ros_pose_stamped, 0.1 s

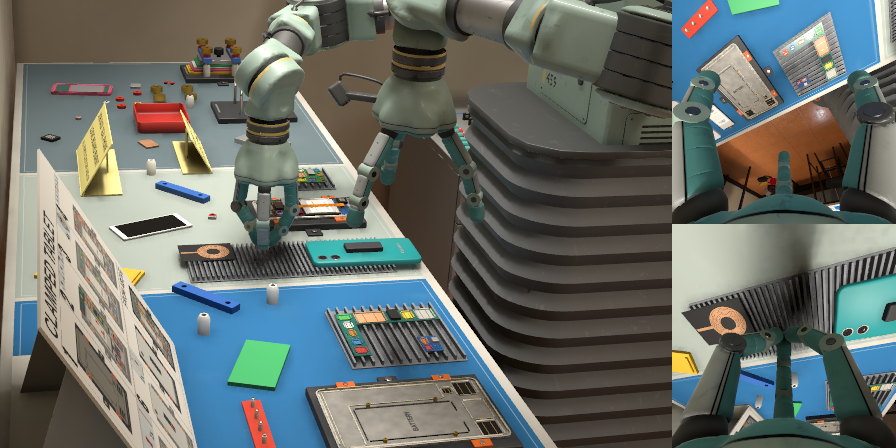R 518 -45 41, 0 3 -100, -73 68 2, 3, tips 0 -10 144, 9 5 145, -8 4 144. L 409 263 221, 0 0 -100, 0 -100 0, 142, tips 0 82 147, 71 -41 147, -71 -41 147. Base. Camera 786 1410 696, -23 -89 -39, -97 22 6
right_pose: {position: {x: 0.5180, y: -0.0445, z: 0.0408}, orientation: {x: -0.398, y: 0.917, z: 0.013, w: 0.008}}
right_gripper: {position: 0.0033}
right_thumb: {thumb_x: 0.0000, thumb_y: -0.0098, thumb_z: 0.1445}
right_index: {index_x: 0.0090, index_y: 0.0048, index_z: 0.1451}
right_middle: {middle_x: -0.0079, middle_y: 0.0044, middle_z: 0.1444}
left_pose: {position: {x: 0.4092, y: 0.2630, z: 0.2208}, orientation: {x: 1.000, y: 0.000, z: -0.001, w: 0.000}}
left_gripper: {position: 0.1421}
left_thumb: {thumb_x: 0.0000, thumb_y: 0.0820, thumb_z: 0.1466}
left_index: {index_x: 0.0711, index_y: -0.0411, index_z: 0.1465}
left_middle: {middle_x: -0.0711, middle_y: -0.0411, middle_z: 0.1465}
base: {forward: 0.0000, left: 0.0000, turn_left: 0.000}

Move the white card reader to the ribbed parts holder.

right_pose: {position: {x: 0.5178, y: -0.0440, z: 0.0275}, orientation: {x: -0.394, y: 0.919, z: 0.015, w: 0.011}}
right_gripper: {position: 0.0000}
right_thumb: {thumb_x: 0.0000, thumb_y: 0.0016, thumb_z: 0.1376}
right_index: {index_x: -0.0081, index_y: -0.0049, index_z: 0.1331}
right_middle: {middle_x: 0.0081, middle_y: -0.0043, middle_z: 0.1335}
left_pose: {position: {x: 0.4092, y: 0.2626, z: 0.2208}, orientation: {x: 1.000, y: 0.000, z: -0.001, w: 0.000}}
base: {forward: -0.0001, left: 0.0000, turn_left: 0.000}
